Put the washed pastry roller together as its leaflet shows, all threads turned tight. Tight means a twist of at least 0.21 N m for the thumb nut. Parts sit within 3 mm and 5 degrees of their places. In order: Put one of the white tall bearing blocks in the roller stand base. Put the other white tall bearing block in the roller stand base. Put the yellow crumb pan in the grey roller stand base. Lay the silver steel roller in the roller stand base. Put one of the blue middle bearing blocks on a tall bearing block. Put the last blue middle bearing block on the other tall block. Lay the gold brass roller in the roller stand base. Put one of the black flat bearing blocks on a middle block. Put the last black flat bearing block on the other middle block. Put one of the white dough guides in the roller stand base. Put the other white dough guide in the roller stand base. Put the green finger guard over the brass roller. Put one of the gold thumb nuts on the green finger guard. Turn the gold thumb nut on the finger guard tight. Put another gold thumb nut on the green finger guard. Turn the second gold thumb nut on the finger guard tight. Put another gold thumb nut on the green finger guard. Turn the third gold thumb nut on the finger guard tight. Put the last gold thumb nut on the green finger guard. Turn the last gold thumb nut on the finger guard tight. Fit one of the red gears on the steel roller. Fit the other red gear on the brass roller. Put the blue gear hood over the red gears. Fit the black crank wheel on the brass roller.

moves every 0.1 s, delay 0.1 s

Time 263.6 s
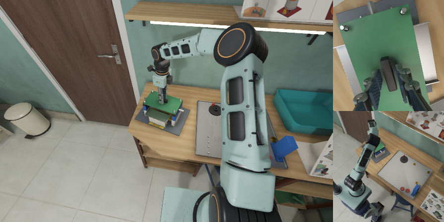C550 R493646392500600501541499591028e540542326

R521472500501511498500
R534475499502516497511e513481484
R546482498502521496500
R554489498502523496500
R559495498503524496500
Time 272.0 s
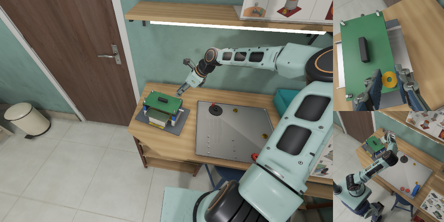C550 R516638396454587519539500592025e587546310

hold
hold
R503502499
R505505497
R507509497
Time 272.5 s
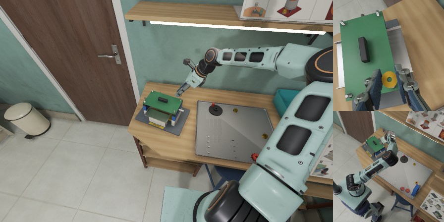C550 R517639395454587519539500592025e587546310

R507512497
R505511498
R502509499
R500507500500500499500
R500507500
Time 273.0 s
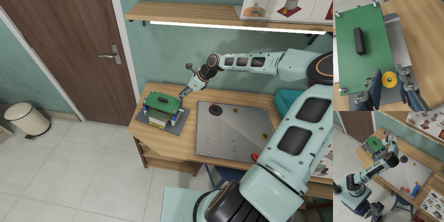C550 R520644394454587519539500592025e589549309

R500509500
R500511500
hold
hold
hold
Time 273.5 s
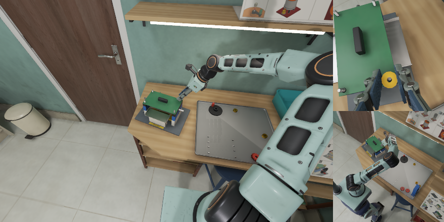C550 R520645395454587520539500592025e589549310

hold
R500501501500500500500
hold
hold
hold
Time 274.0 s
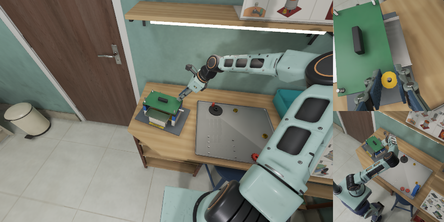C550 R520645395454587519539500592024e589549310

R500500500
hold
hold
hold
R500500500500500500515
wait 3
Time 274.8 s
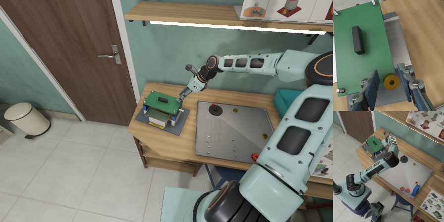C550 R520645394454587519539500592040e589549310

hold
R500502500499500499500
R500505499498500497500
R500506499497499493500
R500504499495499489500
R499502500495500487500
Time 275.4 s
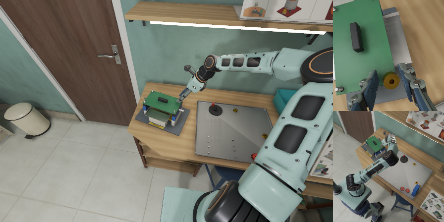C550 R520647394459590517538500592040e586548312

R499502501495500486500
R500502500494500486500
R500502500494500486500
R500501500494500486500
R500501500495500486500
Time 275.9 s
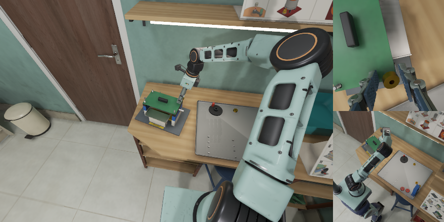C550 R520648394483598506538501592040e569542319

R500501500496500488500
R500501500497500492500
R500501500498500496500
hold
hold
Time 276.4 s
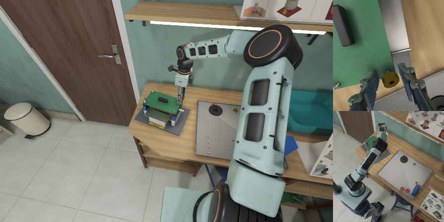C550 R520648394500600499538501592040e557543324

hold
R501499500
R501498500
R500497500501501500500
R500497500
R500498500
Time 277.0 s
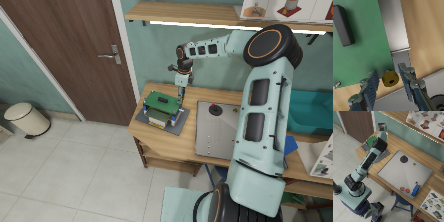C550 R520648394500600500539500592040e557542323

R500499500
R500499500
hold
hold
hold
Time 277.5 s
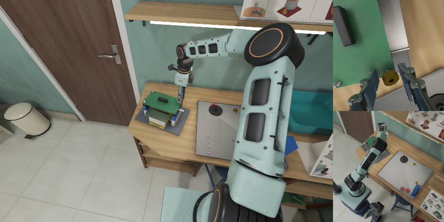C550 R520647394501600500539500592040e557542323

hold
hold
R500500501
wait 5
R499501499
hold
hold
hold
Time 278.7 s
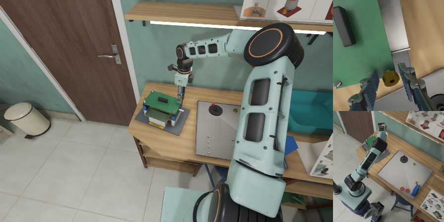C550 R520647394501600500539500592040e557542323

R500500500500500500477
hold
hold
R500500500
hold
hold
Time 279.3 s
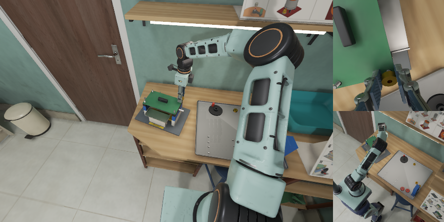C550 R520647394501600500539500592025e557542323

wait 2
R500500500499521500500
R500500500499542500500e492495499
R500500500500550500500
R500500500500550500500
R500500500500551499500
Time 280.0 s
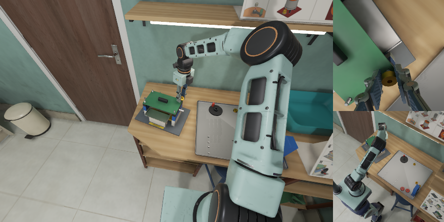C550 R520647394500600499578500562025e554540323

R500500500500550499500
R500500499500549500500e488495498
R500500500500550500500
R500501500500550499500
R500501500500550499500
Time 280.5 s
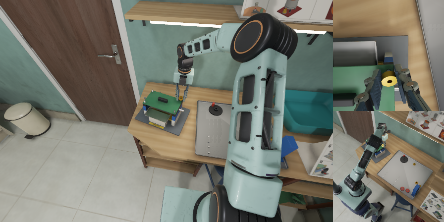C550 R520647394500600500596500472025e546536321

R500501500500550500500e488496498
R500501499500550500500
R500501499500550499500
R500501500500549499500
R500501500500549500500e488498499
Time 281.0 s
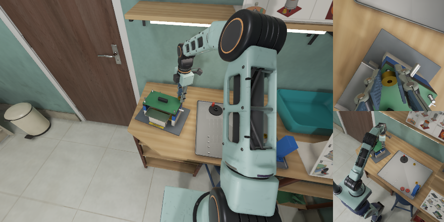C550 R520647394500600500531500405025e538533320

R500501500500551500500
R500501500499551499500
R500501500499550499500
R500502500500550499500
R500502499500550499500e487499498
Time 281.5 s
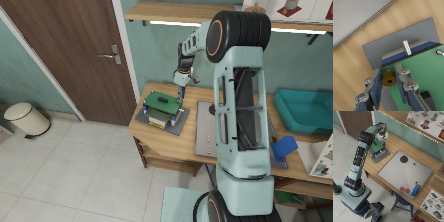C550 R520647394500600499441499419024e531533319

R500502499500550499500e483500499
R500502499499547499500e471503498
R500502500499529499500
hold
Re495501500
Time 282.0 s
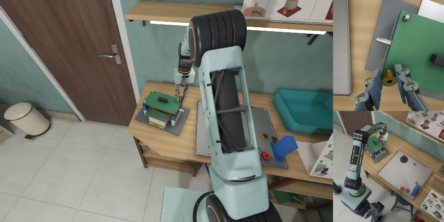C550 R520647394500600500401500488024e521533318

hold
hold
R500502499500498500511
R500502499500494500500e496501500
R500500500500475500500
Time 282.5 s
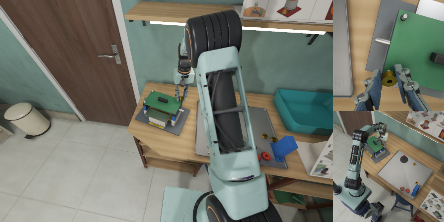C550 R519647394500600500401500489028e519533318

R500499501500455500500
R501499501500447501500
R500500500500445501500
R500500500501445500500
R500500500500446500500
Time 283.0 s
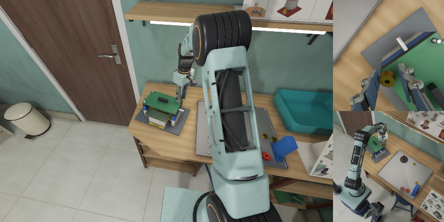C550 R520647394500600499437500422036e524533318

R500500500500446501500
R500500500500446501500
R500499500500445501500
R499500500500444501500
R500500500500446500500
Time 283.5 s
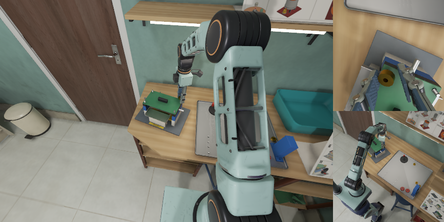C550 R520647394500600500536500407036e532533319

R500500500500445500500
R500500500500446501500
R500500500500445501500
R500500500500446500500
R500500500500446500500e518506503
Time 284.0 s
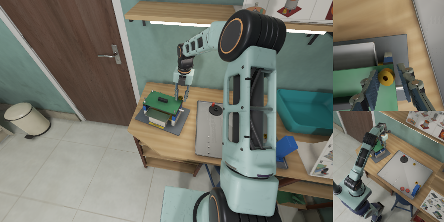C550 R519647394500600500599500484036e540534320

R500500500500445501500
R501500500500446501500
R500500500500446500500
R500500500500445500500
R500500500500445501500
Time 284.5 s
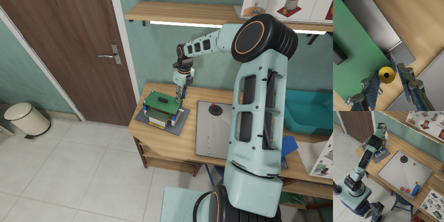C550 R520647394500600499564500577036e549537322

R500500500500445501500
R500500500500446500500
R500500500501446500500e515510503
R499500500500445501500
R500500500500446500500
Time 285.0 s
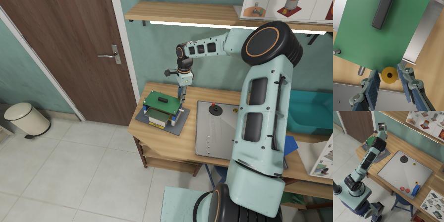C550 R520647394500600500465501594036e557542323

R500500501500445500500
R500500500500444501500
R500500500500446501500e516514503
R500500500500450500482
R500500500501469500500e510510502
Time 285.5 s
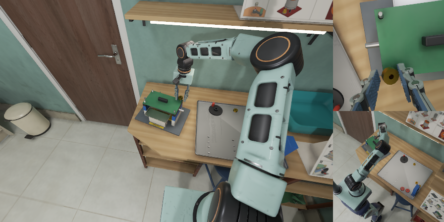C550 R520647394500600499402500518036e564548325

R500500500500495500500
R500500500500523500500
R500500500500544500500
R500500499500553500500
R500501499500556500500
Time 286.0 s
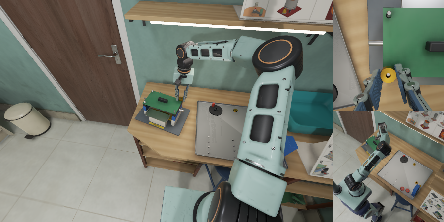C550 R520647394500600500403500524027e564548325

R499501499500555500500e489491498
R499501500499554500500
R499501500499555500500
R499501500500554499500
R499501500500555499500
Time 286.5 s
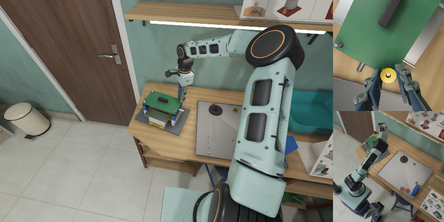C550 R520647394500600500473500596026e558542323

R499501500499555500500
R499501500499554500500e488494499
R499501500500555499500
R499501500500556499500
R499501500500555500500
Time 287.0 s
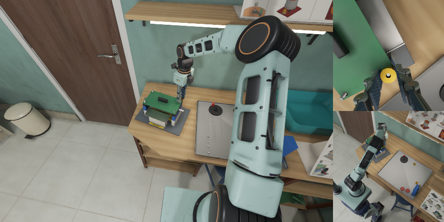C550 R520647394500600500570500572026e549537322

R499501500500554500500
R500501500499555500500
R500502500499555500500e487497499
R500502500500554499500
R500502500500555499500
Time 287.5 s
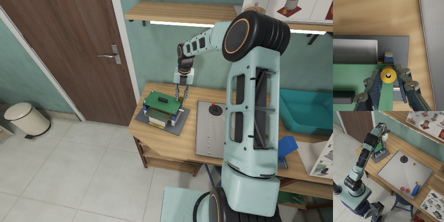C550 R520647394500600499597500476026e541534321

R500502500500555499500
R500502500499555499500
R500502500499555499500e487500499
R500502500500554499500
R501502499500555499500
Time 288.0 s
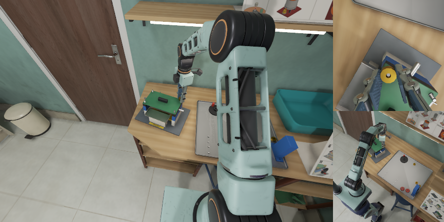C550 R520647394500600500528500404026e533533320

R501502499499555499500
R501502499499554499500
R501502499499555499500
R501502499499555499500
R501502499499555499500
